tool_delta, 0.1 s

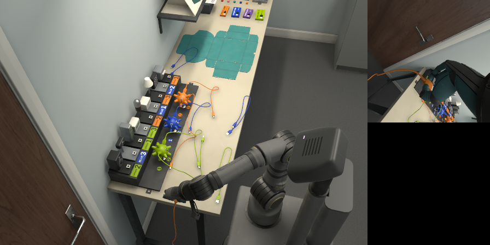R -105 1171 621, 7 97 25, -97 0 24, 5, tips 15 26 91, 15 50 92, 5 37 52. Base. Camera 1491, -5 77 64, 100 7 0

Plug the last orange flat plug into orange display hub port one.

R503498484497500487495t501511495i502490494m500500500 B500500500
